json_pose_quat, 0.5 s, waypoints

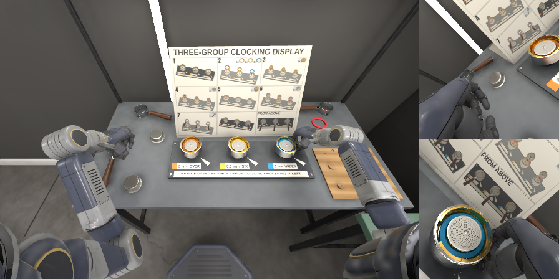R 550 -381 20, 0 -1 -100, 98 21 0, 11, tips 15 32 124, 23 57 125, 6 59 125, -9 40 59, -21 39 53. L 457 292 121, 1 0 -100, -98 19 -1, 4, tips 18 -33 106, 18 -61 108, 7 -43 74, -10 -40 66, -21 -39 60. Base. Head 0 53. Camera 107 -1 659, 60 0 -80, 0 -100 0
{"right": {"position": [0.550, -0.381, 0.020], "rotation": [0.002, 0.629, 0.777, -0.003], "gripper": 0.011, "thumb": [0.015, 0.032, 0.124], "index": [0.023, 0.057, 0.125], "middle": [0.006, 0.059, 0.125], "ring": [-0.009, 0.040, 0.059], "little": [-0.021, 0.039, 0.053]}, "left": {"position": [0.457, 0.292, 0.121], "rotation": [0.002, -0.637, 0.771, -0.002], "gripper": 0.004, "thumb": [0.018, -0.033, 0.106], "index": [0.018, -0.061, 0.108], "middle": [0.007, -0.043, 0.074], "ring": [-0.010, -0.040, 0.066], "little": [-0.021, -0.039, 0.060]}, "base": [0.000, 0.000, 0.000], "head": [0.000, 0.925]}

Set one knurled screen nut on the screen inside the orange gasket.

{"right": {"position": [0.549, -0.380, 0.056], "rotation": [0.001, 0.625, 0.781, 0.001], "gripper": 0.000, "thumb": [0.015, 0.044, 0.121], "index": [0.023, 0.052, 0.124], "middle": [0.006, 0.053, 0.122], "ring": [-0.010, 0.041, 0.056], "little": [-0.021, 0.040, 0.053]}, "left": {"gripper": 0.005, "index": [0.019, -0.061, 0.108], "middle": [0.007, -0.044, 0.073]}}
